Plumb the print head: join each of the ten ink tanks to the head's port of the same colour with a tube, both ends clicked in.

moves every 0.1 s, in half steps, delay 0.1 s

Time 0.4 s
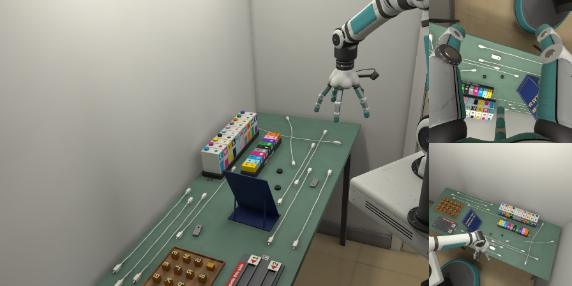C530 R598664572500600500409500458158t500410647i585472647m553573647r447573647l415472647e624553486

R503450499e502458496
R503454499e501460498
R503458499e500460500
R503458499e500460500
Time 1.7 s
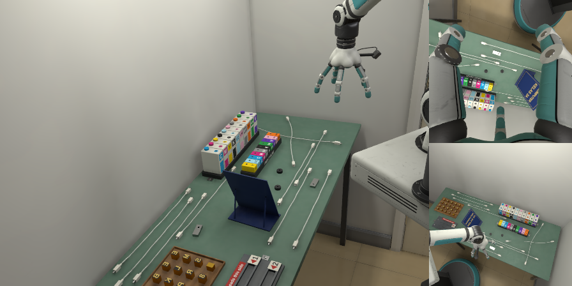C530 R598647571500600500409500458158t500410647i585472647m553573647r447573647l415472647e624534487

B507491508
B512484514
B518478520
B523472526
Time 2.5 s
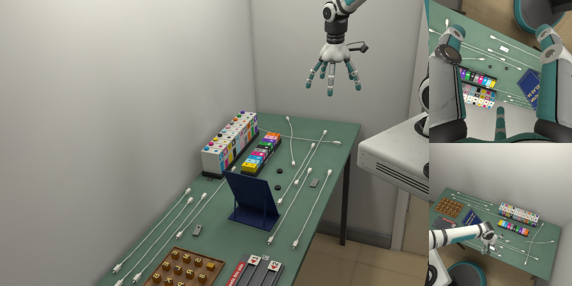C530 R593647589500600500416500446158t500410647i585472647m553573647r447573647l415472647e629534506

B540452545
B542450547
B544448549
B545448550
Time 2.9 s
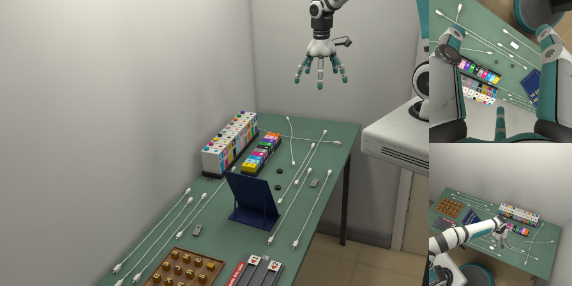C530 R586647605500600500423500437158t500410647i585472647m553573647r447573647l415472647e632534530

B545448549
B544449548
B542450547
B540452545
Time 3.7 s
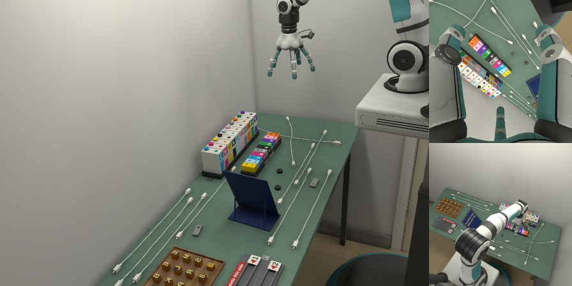C530 R561647639500600500445500417158t500410647i585472647m553573647r447573647l415472647e628534578

B522473525
B517479520
B512485514
B507491508
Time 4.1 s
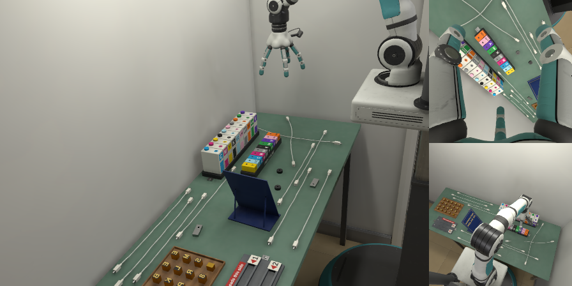C530 R554647647500600500451500413158t500410647i585472647m553573647r447573647l415472647e625534592

hold
hold
R509522509498508496500t500501500i499500500l501500500
R514546524496516491500t500504500i496501500m498497500r502497500l504501500
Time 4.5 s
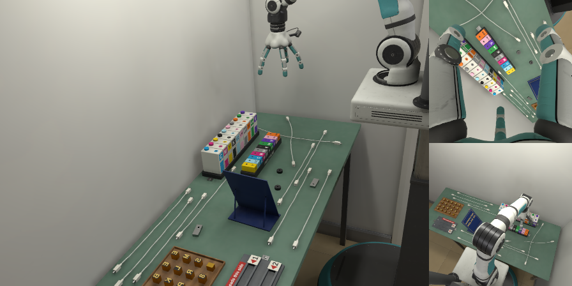C530 R553647647501600500451500413158t500410647i585472647m553573647r447573647l415472647e624534594

R516558532493522486500t500507500i493502500m496494500r504494500l507502500
R515558530494526483500t500510500i491503500m494492500r506492500l509503500
R516558528495528482500t500510500i490503500m494491500r506491500l510503500
R517554525496530484500t500508500i490503500m494491500r506491500l510503500
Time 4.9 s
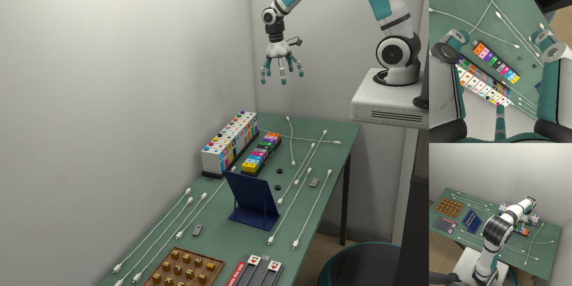C530 R556660653512599494436503423145t500420647i577475647m548565647r452565647l423475647e615539603

R518552522496530484500t500506500i490504500m494491500r506491500l510504500
R516552523498530483500t500505500i490504500m493491500r507491500l510504500
R516552523500530482500t500506500i490504500m493491500r507491500l510504500
R514552524500530482500t500507500i490503500m493491500r507491500l510503500
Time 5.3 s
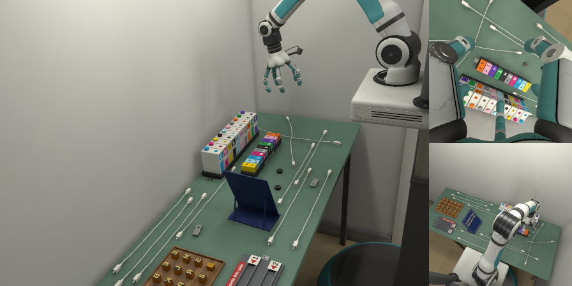C530 R560672659523597487421511440122t500428647i564479647m540554647r460554647l436479647e606547613

R513550522501530484500t500508500i489503500m494491500r506491500l511503500
R515550521503528483500t500508500i489503500m493491500r507491500l511503500
R516550523504528482500t500508500i489503500m493491500r507491500l511503500
R515550521504528482500t500509500i489504500m493491500r507491500l511504500
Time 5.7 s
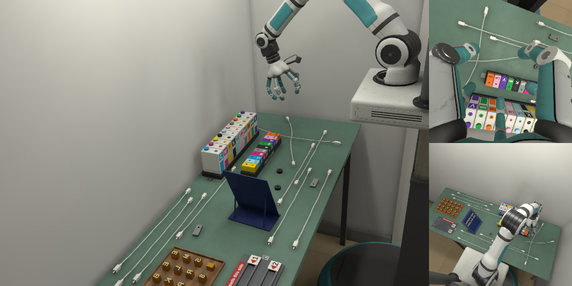C530 R562683663531593482412521457101t500436647i554482647m533545647r467545647l446482647e599556622

R515550521504528482500t500509500i489504500m493490500r507490500l511504500
R516552523507530483500t500509500i489504500m493490500r507490500l511504500
R516552523509530482500t500510500i489504500m493490500r507490500l511504500
R515552521509528482500t500510500i489504500m493490500r507490500l511504500
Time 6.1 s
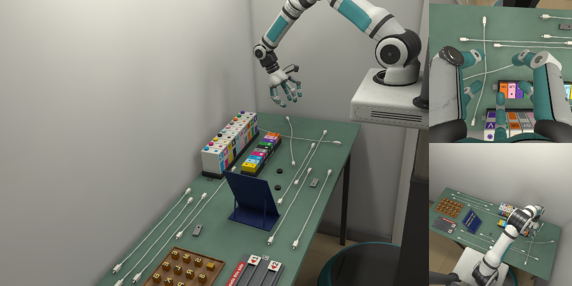C530 R566696669541589477409537481072t500449647i539487647m524533647r476533647l461487647e593568630

R513552522509526482500t500511499i488504499m493490499r507490499l512504499
R514554524509526482500t500511499i488504499m493490499r507490499l512504499
R516556523512528483500t500511500i494502500m496495500r504495500l506502500
R519558524512528483500t500511500i495501500m497496500r503496500l505501500
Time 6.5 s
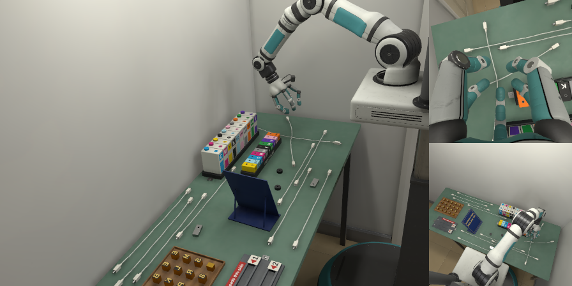C530 R569708674548584474414550503045t500462646i526492647m516522647r484522647l474492647e589582637

R518560522512526483500t500511500i496501500m498497500r502497500l504501500
R518564522514526484500t500509500i498500500m499499500r501499500l502500500
R521566519514524484500t500508496i486505493m491488493r509488493l514505493
R521566516512522485500t500501500i499500500m499499500r501499500l501501500
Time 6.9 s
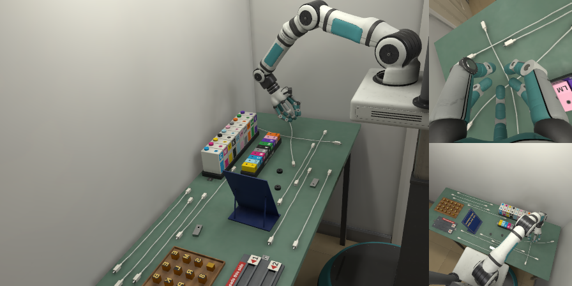C530 R573722679553580471424560526031t500475647i522493647m514519647r486519647l478493647e587597643

R521564507508516489500t500502501i501500501l499500501
R518558500506508495500t500505498i494502497m497495497r503495497l506502497
R513534498t500517491i478507486m486481486r514481486l522507486
Rt500499501i501500501m501501501r499501501l499499501
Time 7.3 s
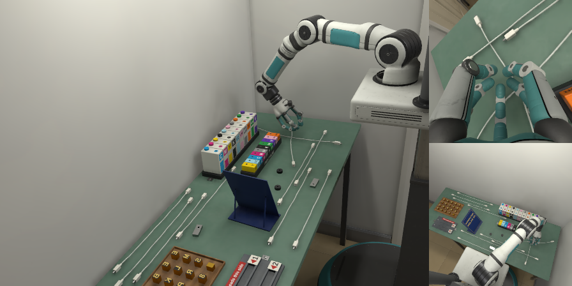C530 R577736680556577470432564537018t500480644i515495644m509513644r491513644l485495644e587612646

R502498499500500500500t500495504i510497505m506509505r494509505l490497505
hold
hold
hold
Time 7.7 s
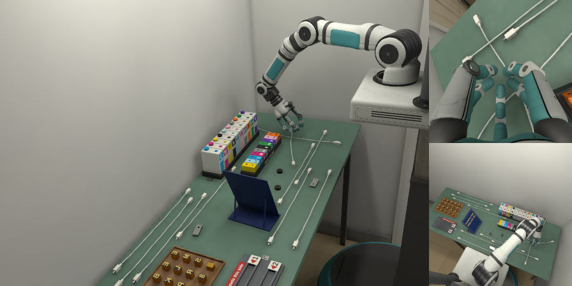C530 R577736681556577470432564537025t500479646i519494646m512517646r488517646l481494646e587613646

hold
hold
R502496499
hold
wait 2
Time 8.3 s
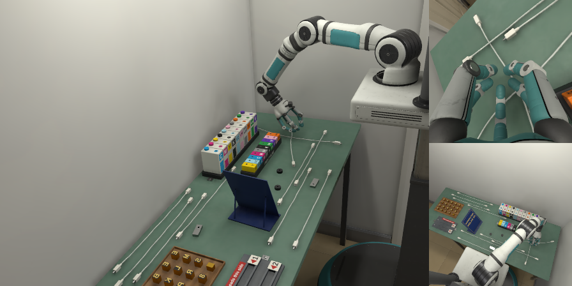C530 R577736681556577470432564537028t500478647i521493646m513518646r487518646l479493646e587613646

R499486476499504503500
R496474453496510506500
R495472445494520510500
R496480444492528511500
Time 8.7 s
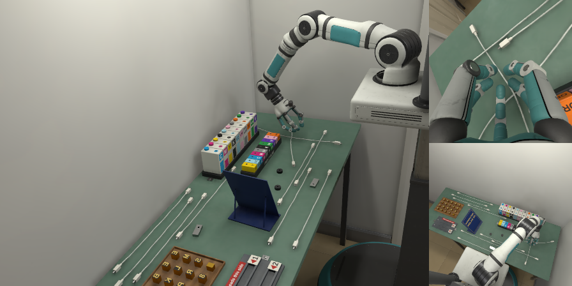C530 R577732674552578465432562539028t500478647i521493646m513518646r487518646l479493646e587607645

R498486447492532511500
R497488450493532513500
R498490452492532511500
R499492453491534509500
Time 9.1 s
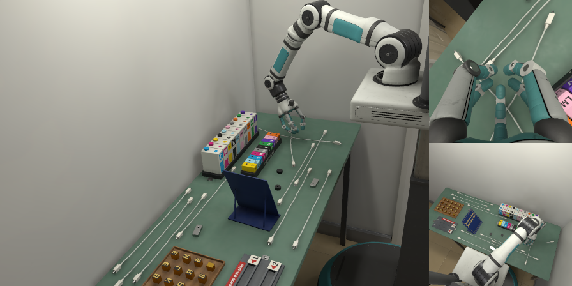C530 R575730663537580452437559550028t500478647i521493646m513518646r487518646l479493646e590598645

R499492458493534508500
R499490458495534507500
R499492458494534505500
R500492460494534505500
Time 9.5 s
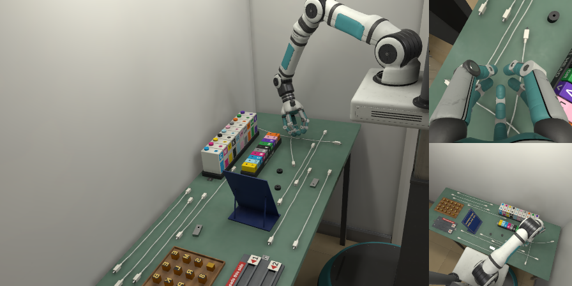C530 R574728652516578440450559564028t500478647i521493646m513518646r487518646l479493646e594592647

R500492460493534504500
R500492460495534503500
R499492458494534501500
R499492458493534499500
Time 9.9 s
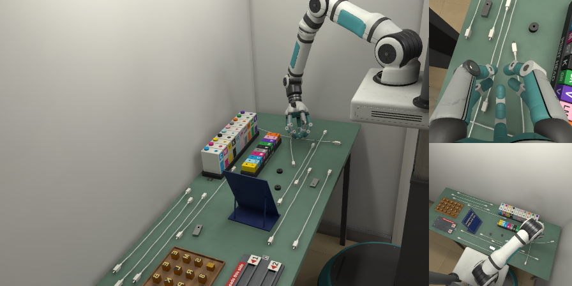C530 R573727643498576435467561572028t500478647i521493646m513518646r487518646l479493646e598588647

R498492456495534498500
R498492456494534496500
R498492456496534496500
R498492452495534494500
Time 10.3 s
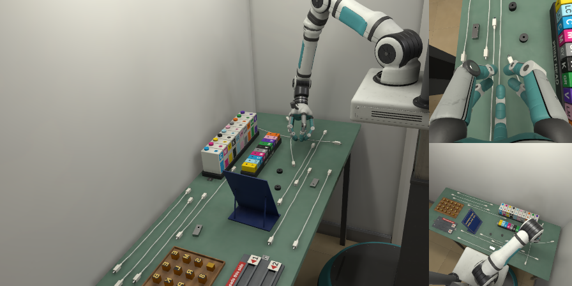C530 R571725633482573434488565575028t500478647i521493646m513518646r487518646l479493646e600583647

R496490448496534491500
R497490445496532491500
R497490441496530488500
R493490432497530486500
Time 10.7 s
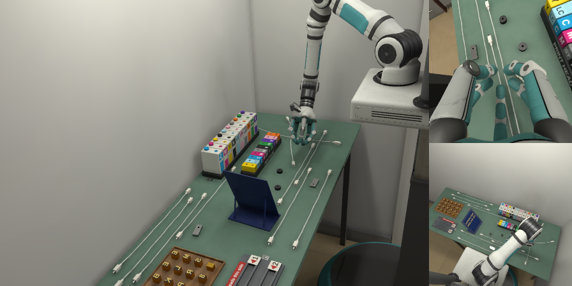C530 R570723622471573438512567573028t500478647i521493646m513518646r487518646l479493646e601579644

R489496420500528482500
R490508413501522479500
R488524428500512487500
R490536449500504496500
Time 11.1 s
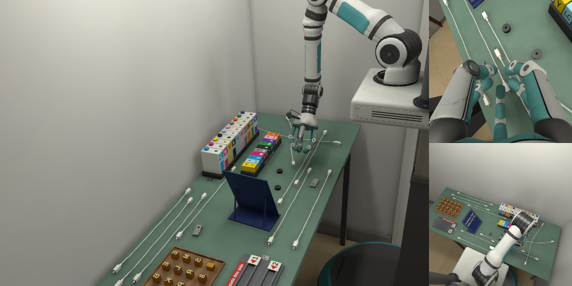C530 R568724605471577443534564569028t500478647i521493646m513518646r487518646l479493646e593574635

R495526476
R502508495500500500500
hold
hold
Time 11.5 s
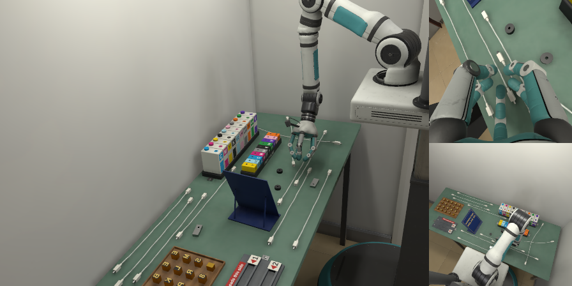C530 R566729600471577444536563569028t500478647i521493646m513518646r487518646l479493646e587579633

hold
hold
R494516483500502500500
R486534467
R481542462
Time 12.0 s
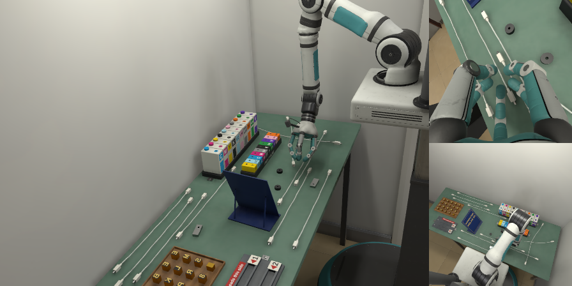C530 R566731598471577444536563568028t500478647i521493646m513518646r487518646l479493646e586580632

R481542462501502502500
R484540463
R487540464500502500500
R490540476
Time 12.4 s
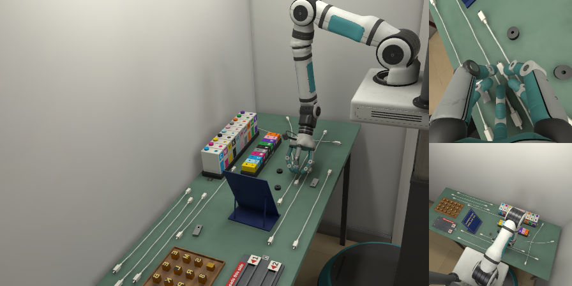C530 R561740590470577444537563568028t500478647i521493646m513518646r487518646l479493646e577590628

R496538488
R501530497
R502526499
R500526496m501507503r499507503
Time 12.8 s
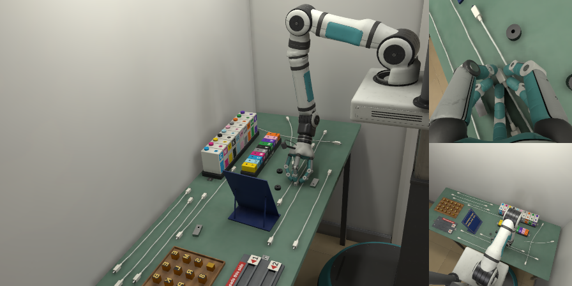C530 R560747587470578445537563568021t500478647i521493646m512512644r488512644l479493646e573597626

R499522494t500502500i499500500m500508504r500508504l501500500
Rt500505500i496501501m498507505r502507505l504501501
R497518490496500502500t500505500i496501500m498507505r503507505l504501500
Rt500505500i495502500m497507505r503507505l505502500
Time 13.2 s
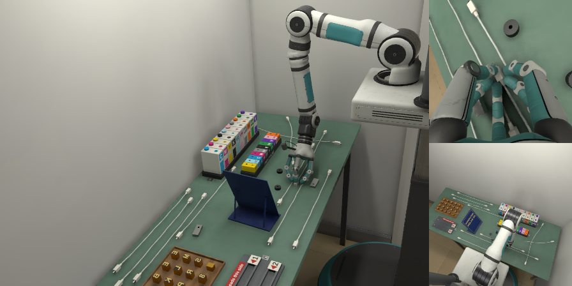C530 R560749588470578446538562569015t500480647i520493647m512506642r487506642l480493647e573598626

Rt500500499i494502499m500510504r501510504l506502499
Rm500510504
Rt500500499i494503499l507503499
Ri494503499l507504499
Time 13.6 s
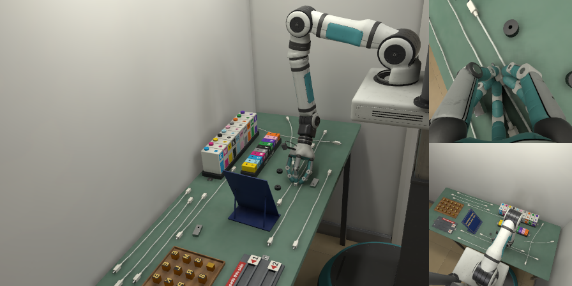C530 R560749588470578445538562569012t500482647i517494648m511505643r488505643l483493648e573599626

Ri493503499l507504499
Ri492503499l508504498
Rt500503499i492503496m497505502r504505502l508505495
R499518489t500509496i485505491m493498498r509499498l515507490
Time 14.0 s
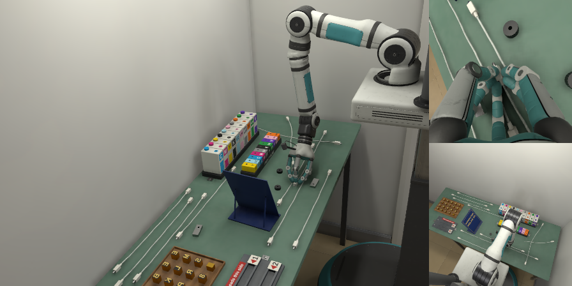C530 R560749588469578445537563568013t500482646i515495649m510506643r487506643l487494649e573598626

Rt500513493i478507485m490493493r513493493l521509484
Ri480507486l521510485
R499514489t500507497i487506492m493498498r508500498l515508491
R499504489t500503499i492504495m496502500r505504500l510506494
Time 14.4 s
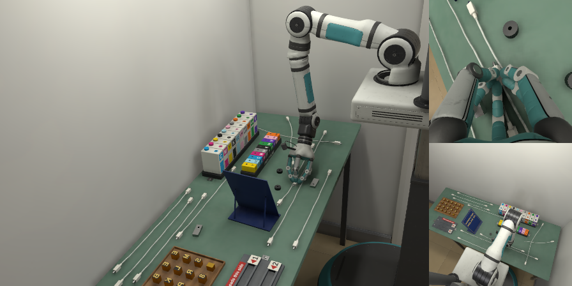C530 R560749588469578445537563568008t500485645i512495647m509505642r489504642l488493648e573599626

R500488491t500503499i491505495m496501500r506503500
R501466493t500504498i489505493m495499498r506500498l513506492
R502448495i487504492m494497497r506498497l514506491
R504438498t500504498i486504492m493495497r507496497l515505491
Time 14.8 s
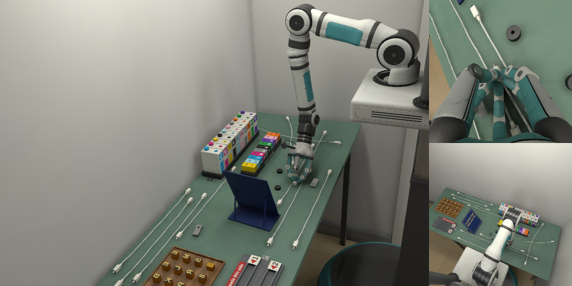C530 R559747587470578445537563568008t500487644i513496647m509507644r490507644l488495648e573595625

R503442501t500505498i485505491m493494496r508495496l517506490
R503464501t500505497i484505490m492494495r508494495l518506489
Rt500506497i482505489m491492494r509493494l519507488
Rt500507496i481506488m490491493r510492493l520507487
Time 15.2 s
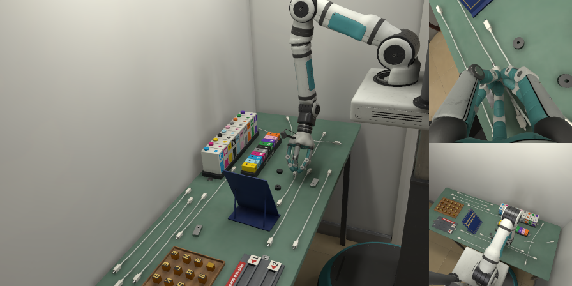C530 R559734587469577445537563568007t500489644i512496647m509507644r491507644l488496648e576584623

Rt500507496i480506487m490490492r510491492l521507486
Rt500507496i479507486m489490491r511490491l523508485
R503498501t500507496
R502492508501498502500
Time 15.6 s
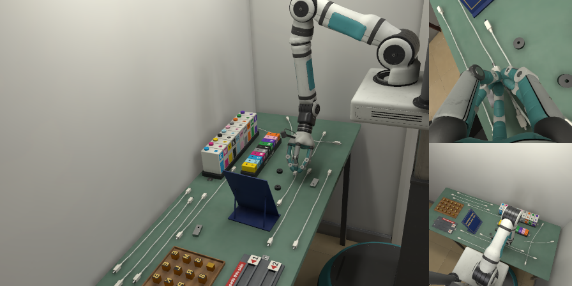C530 R559734587470577444537563568005t500491643i512496647m509507644r491507644l488496648e576584623

R497480521504494500500
R496474531509488500500
R496480531517480503500
R496488527521476503500
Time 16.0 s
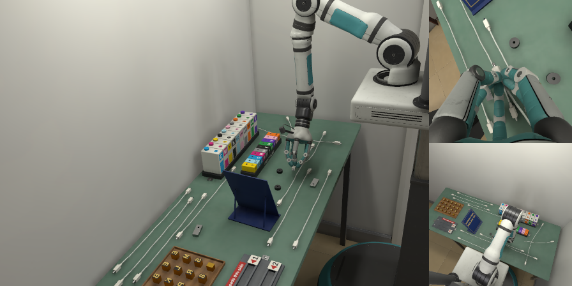C530 R559730592473580446532560573004t500492642i512497647m509507644r491507644l488496648e579580623

R495490525521474501500
R495492525521474501500
R496492524521474501500
R497492521521474501500
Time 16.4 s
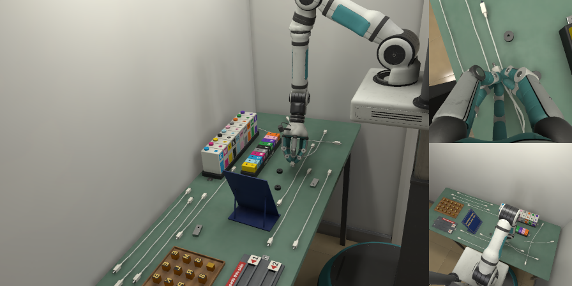C530 R558729598482588455515547587004t500492642i512497647m509507644r491507644l488496648e580573619

R496492522521476503500
R497494521521476503500
R497494521521474501500
R497494521521474501500
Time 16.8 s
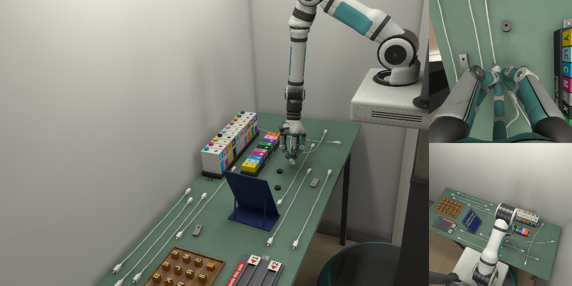C530 R557728603488594467497533594004t500492642i512497647m509507644r491507644l488496648e581569615

R497494521521476503500
R497494521523476502500
R498494523523476502500
R497494526526480503500
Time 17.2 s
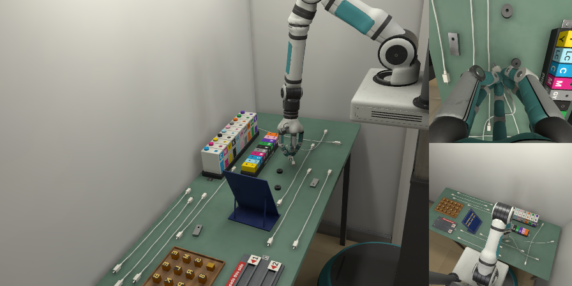C530 R555727608492598482478516596004t500492642i512497647m509507644r491507644l488496648e581566610

R497492530529484504500
R498492532530486505500
R496492538532488506500
R497492539532488506500
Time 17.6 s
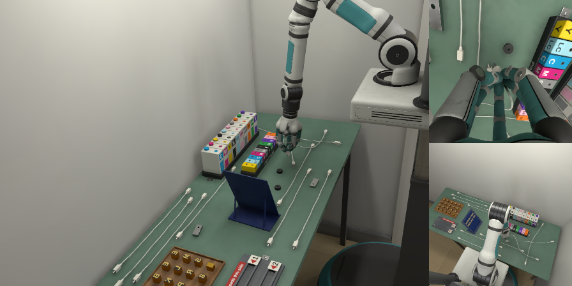C530 R554726616490599502466494594004t500492642i512497647m509507644r491507644l488496648e581564606

R498492537532486506500
R497494535530482505500
R498494532527478504500
R498494532525476505500
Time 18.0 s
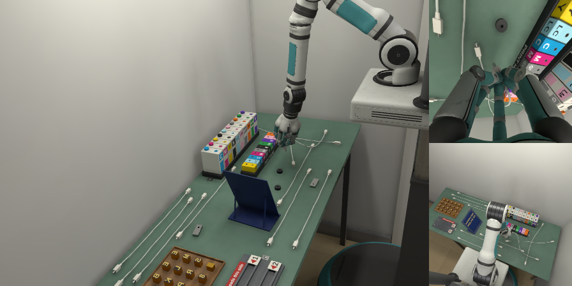C530 R553724623485596521457474586004t500493642i512497647m509507644r491507644l488496648e580564603

R497494530523474506500
R498494532521474507500
R499494534520474508500
R498494537520474512500
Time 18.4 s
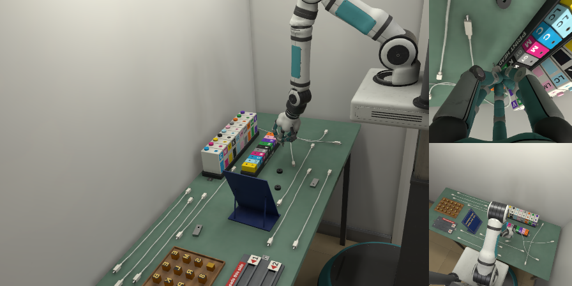C530 R551723632474590535441456568004t500493642i512497647m509507644r491507644l488496648e579565605

R497492542519474515500
R496494545518474518500
R494496546517476521500
R488498548514480524500
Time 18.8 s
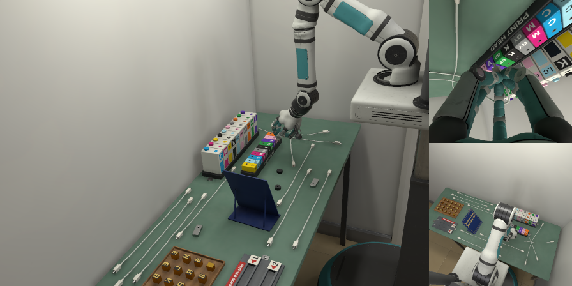C530 R549721641456580540436440548004t500493642i512497647m509507644r491507644l488496648e580569613

R486500552512482528500
R485506550510482529500
R480512548510484529500
R473518540506488521500
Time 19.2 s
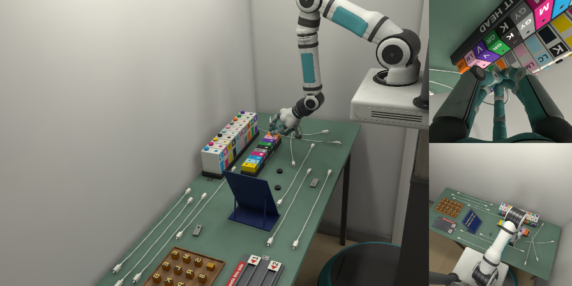C530 R545722652435565539444424534004t500493641i512497647m508507644r491507644l488496648e583578627

R469524531503494510500
R476518519
R490508507
hold
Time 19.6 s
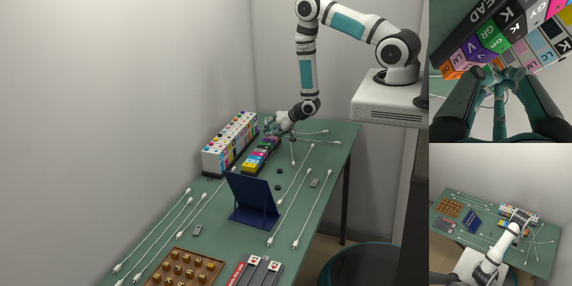C530 R538726658429560538448420530004t500493641i512497647m508507644r491507644l488496648e584587634

hold
hold
hold
R502506499501500502500
R504514500503500505500
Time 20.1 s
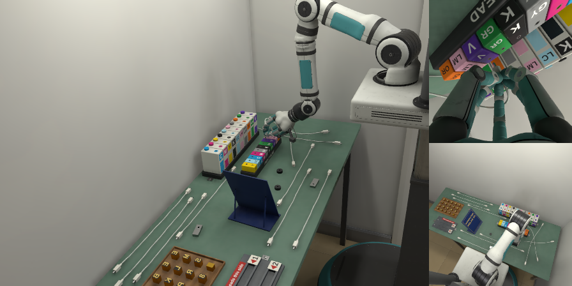C530 R538727658429560538448420530004t500493641i512497647m508507644r491507644l488496648e584587634

R504516500
R504514500501500502500
R504512498502500504500
R504512496502500504500
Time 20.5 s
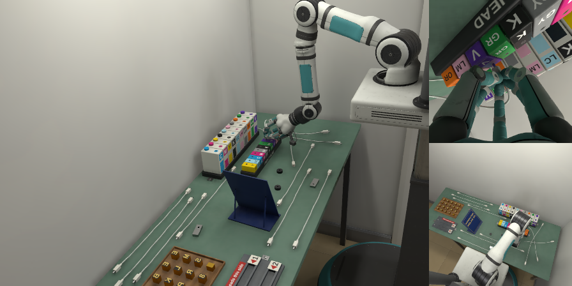C530 R539730659428557539451418529003t500493641i512497647m508508644r491507644l488497648e583592636

R504510496m489489491l523507484
Ri479506486
hold
hold
R504516496500500500500t500507496i474507481m486484486r514485487l528508479
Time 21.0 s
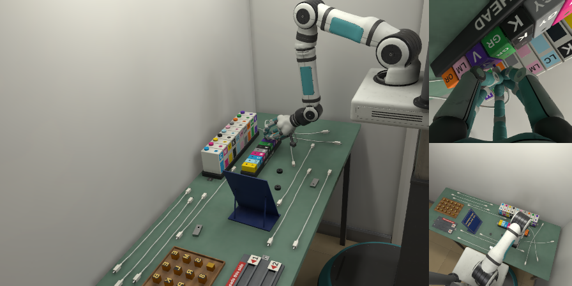C530 R539730658426555540452416528003t500494641i512497647m508508644r491508644l488497648e582594636

R506522495t500508495i473508480m485483485r515484486l529508478
R508524494499498503500i472508479m485482484r515483485l530509477
R507526492499498503500t500507495i471508478m484481483r516482483l531508476
R507528492t500508495i470508477m484480482r517480483l532508475
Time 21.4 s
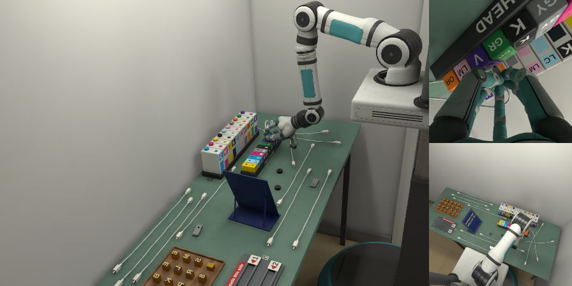C530 R539731658424552540455414526003t500496640i512498647m508509644r491509644l488498648e582597638

R507528492498500496500t500507495i469508476m483479481r517479482l533508474
Rt500507495i468508475m482478480r518478481l534509473
Rt500507495i468508474m482477479r518478479l535508472
R507520492496500496500
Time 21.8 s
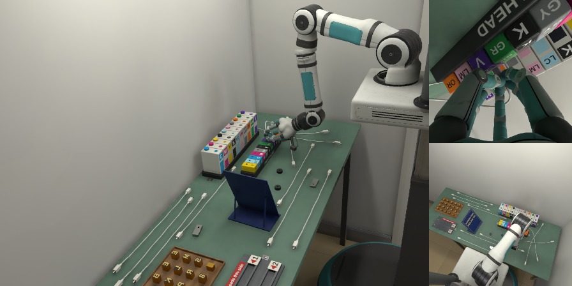C530 R539732658423549541457413524001t500500638i511499647m508509645r492509644l489499648e582600638

Rr518477479
Ri467508474
R507518492495500494500
R503510496491500487500
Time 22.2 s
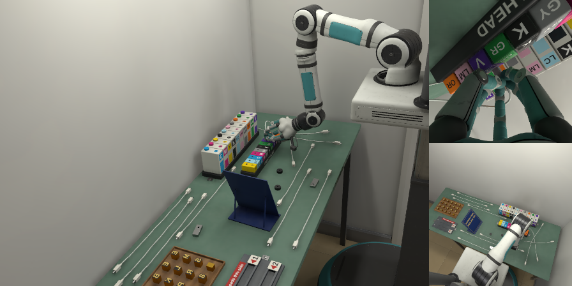C530 R539732658423549541458413525001t500501637i511499647m508509645r492509644l489499648e582600638

R497502499490500480500
R495494503493500486500t500504497i468508475r518478480l534508473
R493490504t500502498i471508478m484480482r516481483l531508476
R493490504t500498501i479506484m488487488r512487489l523507483
